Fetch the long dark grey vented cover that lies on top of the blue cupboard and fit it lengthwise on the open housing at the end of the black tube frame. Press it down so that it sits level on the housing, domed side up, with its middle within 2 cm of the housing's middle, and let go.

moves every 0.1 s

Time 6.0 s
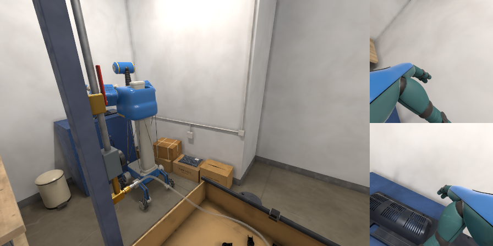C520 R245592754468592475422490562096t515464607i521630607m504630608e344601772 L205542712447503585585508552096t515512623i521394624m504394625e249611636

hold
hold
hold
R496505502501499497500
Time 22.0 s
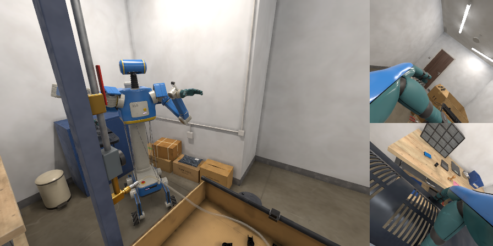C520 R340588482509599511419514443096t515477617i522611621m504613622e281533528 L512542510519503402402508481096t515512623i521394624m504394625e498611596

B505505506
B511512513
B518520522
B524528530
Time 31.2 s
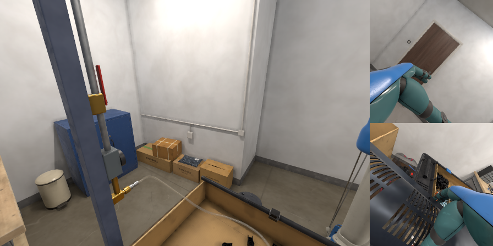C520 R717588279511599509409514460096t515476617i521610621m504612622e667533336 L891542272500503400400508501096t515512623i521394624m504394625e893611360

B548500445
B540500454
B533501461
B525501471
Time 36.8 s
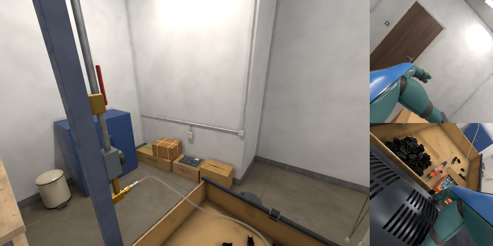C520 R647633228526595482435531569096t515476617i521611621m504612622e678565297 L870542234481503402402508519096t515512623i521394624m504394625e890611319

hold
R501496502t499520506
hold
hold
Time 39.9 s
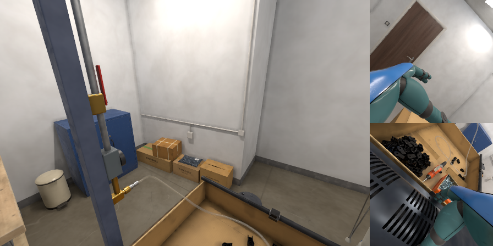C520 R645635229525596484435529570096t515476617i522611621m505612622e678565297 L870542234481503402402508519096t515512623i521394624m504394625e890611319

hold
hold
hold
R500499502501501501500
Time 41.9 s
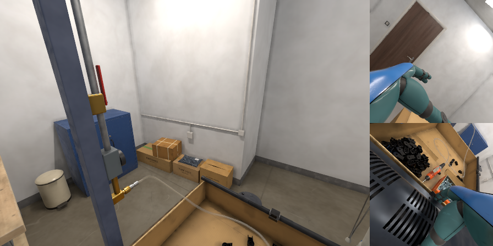C520 R645635229523596487434525571096t515476617i521611621m504613623e681566295 L870542234481503402402508519096t515512623i521394624m504394625e890611319

R501501501502501502500
R501501501502501502500
R501501501502501502500
R501502502502500502500
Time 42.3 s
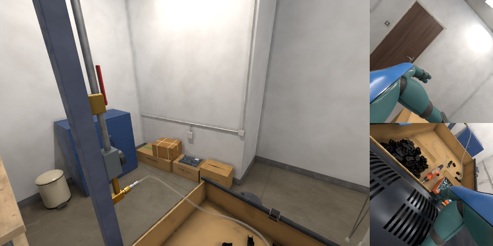C520 R645636229520597489433521571096t515476617i521611621m504613623e683567293 L871542234481503402402508519096t515512623i521394624m504394625e890611319

R501502502
R501502502501501501500
hold
hold
hold
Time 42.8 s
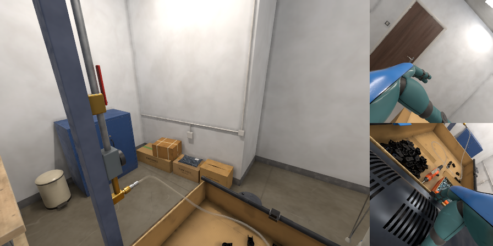C520 R645636229519598490433521572096t515476617i521611621m504613623e683567293 L871542234481503402402508519096t515512623i521394624m504394625e890611319

R501502501502501502500
R501503501503501503500
R502504501504500504500
R502504501504500504500
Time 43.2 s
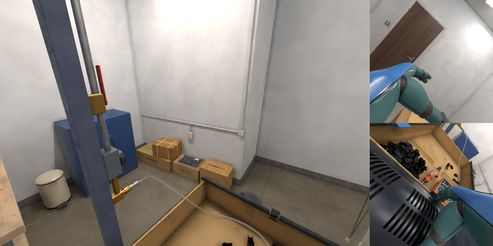C520 R645637229515599493432515572096t515476617i521611621m504613623e686568291 L871542234481503402402508519096t515512623i521394624m504394625e890611319

R501504501
R501503501501501501500
R501503502501501501500
hold
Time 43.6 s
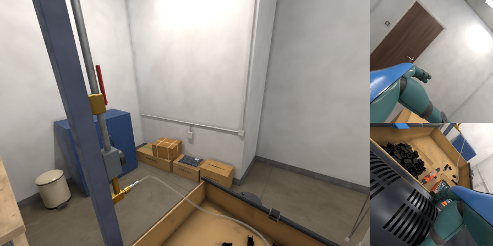C520 R645637229514599495432513572096t515476617i521611621m504613623e688569289 L871542234481502402402508519096t515512623i521394624m504394625e890611319

hold
hold
R501504502502501501500
R502505501502501502500
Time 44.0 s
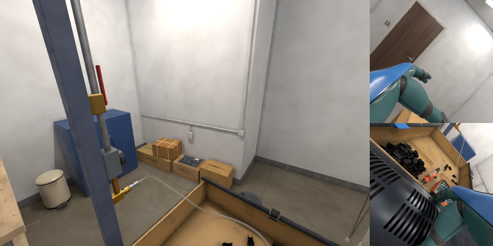C520 R645637229513599495433513573096t514476617i521611621m504613623e689570288 L871542234481502402402508519096t515512623i521394624m504394625e890611319

R502505501502500502500
R502505502502500502500
hold
hold
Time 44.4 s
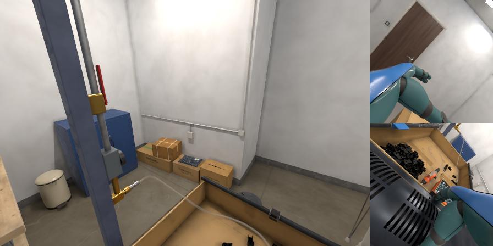C520 R645637229513599495432513572096t515476617i521611621m504613623e689570288 L871542234481502402402508519096t515512623i521394624m504394625e890611319

hold
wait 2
R501501502501500501500t500511504i499493502m500493501
R502498502500500500500t500501500i500500501m500500501
R502497502t503497499i500502499m500502499
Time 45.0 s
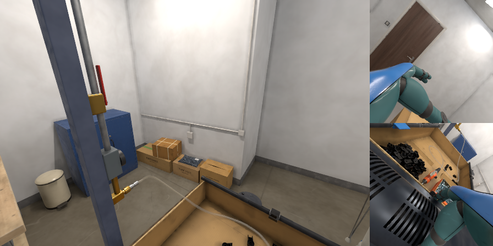C520 R645637229514599494432514572096t515476617i521614621m504615622e686569290 L870542234481503402402508519096t515512623i521394624m504394625e890611319

Rt500495496i500503497m500504497
Rt502491493i500509491m500510491
R502496502t499489489i500518483m500513488
R501489502t499493493i500515488m500509492
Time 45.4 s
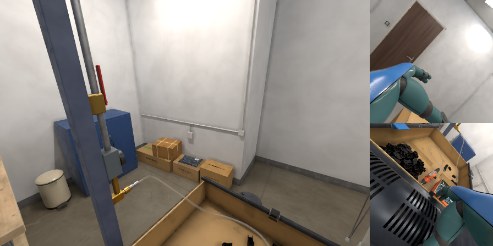C520 R645636229513599495432513572096t516465608i521626609m504625613e686568290 L870542234481503402402508519096t515512623i521394624m504394625e890611319

R501480502t499497496i500508494m500508493
R502470503499500500500
R504462505498499500500
R509459509496497502500
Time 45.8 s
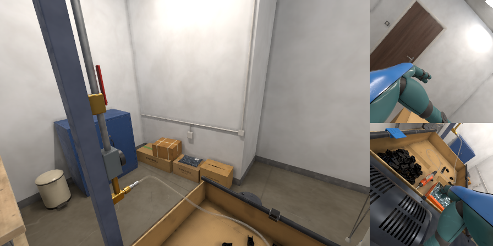C520 R646624230513599493432514572096t515464606i521630607m504631608e681562294 L870542233481503402402508519096t515512623i521394624m504394625e890611319

R515459513494495503500m501500500e471468532
R521463518491493504500e469470540
R526468522489492505500e472473543
R529470524488491506500e476475545
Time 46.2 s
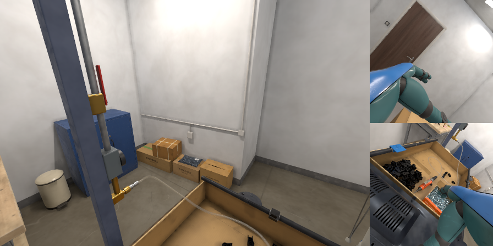C520 R654611236506598481423517562096t515464606i521630607m504631608e669550310 L870542234481503402402508519096t515512623i521394624m504394625e890611319

R530471525487490506500e482474542
R531471525487490505500
R531471525487490505500
R529473523488490505500
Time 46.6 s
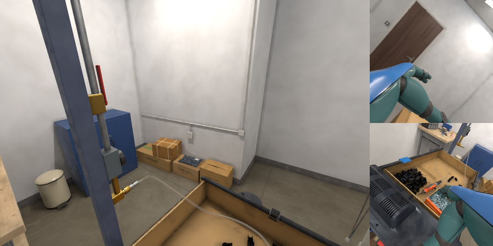C520 R666599245501593464414520547096t515464606i521630607m505631608e663540327 L870542234481503402402508519096t515512623i521394624m504394625e890611319

R526476521489491505500
R521481517492493504500
R515485513494495503500
R509491507497497501500
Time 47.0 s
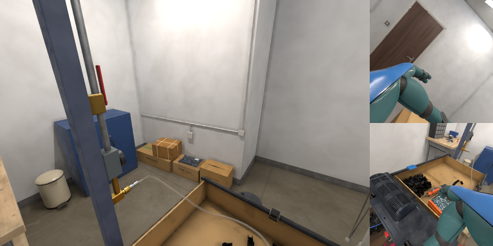C520 R674592251500589454409519537096t515464606i521630607m505631608e662535337 L870542234481503402402508519096t515512623i521394624m504394625e890611319

hold
hold
hold
hold
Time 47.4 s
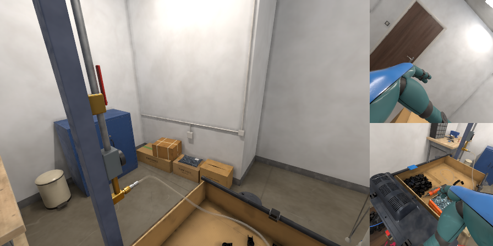C520 R674592250500589454409519536096t515464606i521630607m505631608e662534338 L870542234481503402402508519096t515512623i521394624m504394625e890611319

hold
hold
hold
hold
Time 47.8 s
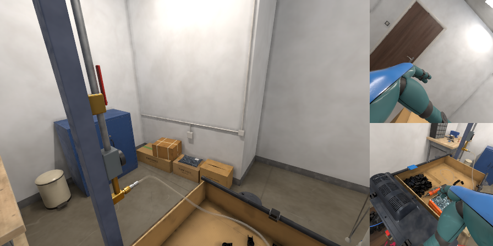C520 R674592251500589454409520536096t515464606i521630607m505631608e662534338 L870542234481503402402508519096t515512623i521394624m504394625e890611319

hold
hold
hold
hold
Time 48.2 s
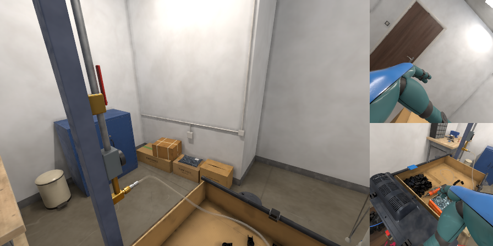C520 R674592250500589454409520536096t515464606i521630607m505631608e662534338 L870542234481503402402508519096t515512623i521394624m504394625e890611319

done
